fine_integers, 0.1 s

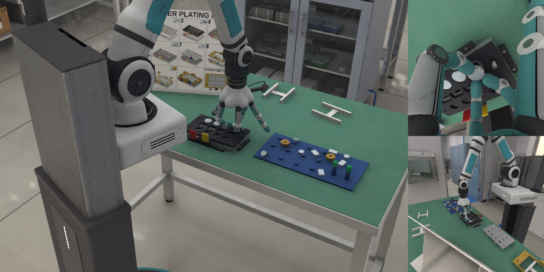R 455 30 39, 0 0 -100, -94 -34 0, 19, tips 0 -17 133, 97 -32 142, 10 15 133, -10 15 133, -98 -32 141. Base. Camera -474 -977 919, 52 65 -56, 78 -63 -1
45462,2950,3930,25706,-18043,-71,1915,0,-1678,13314,9748,-3191,14150,975,1499,13324,-1006,1502,13292,-9761,-3181,14143,0,0,0

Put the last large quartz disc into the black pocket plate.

45535,2933,3358,25706,-18038,-68,409,0,-1355,13119,10185,-3358,13784,740,1232,13111,-813,1197,13077,-10269,-3319,13779,4,2,0
